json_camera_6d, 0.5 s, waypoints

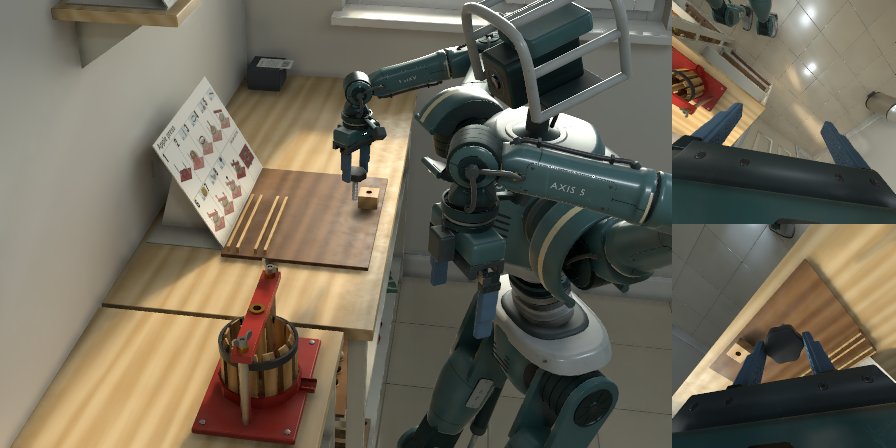R 45 -120 2053, -2 86 52, -66 38 -65, 50. L 160 99 1143, -1 85 52, 36 49 -80, 110. Base. Camera 1158, 1 -85 -52
{"right": {"position": [0.045, -0.120, 2.053], "rotation": [0.750, 0.351, -0.561, -0.662, 0.378, -0.648], "gripper": 0.050}, "left": {"position": [0.160, 0.099, 1.143], "rotation": [0.934, -0.177, 0.310, 0.357, 0.490, -0.795], "gripper": 0.110}, "base": [0.000, 0.000, 0.000]}

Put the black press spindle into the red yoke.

{"right": {"position": [-0.004, -0.059, 1.861], "rotation": [0.989, 0.081, -0.121, -0.145, 0.505, -0.851], "gripper": 0.040}, "left": {"position": [0.160, 0.099, 1.142], "rotation": [0.934, -0.177, 0.310, 0.356, 0.491, -0.795], "gripper": 0.110}, "base": [0.000, 0.000, 0.000]}
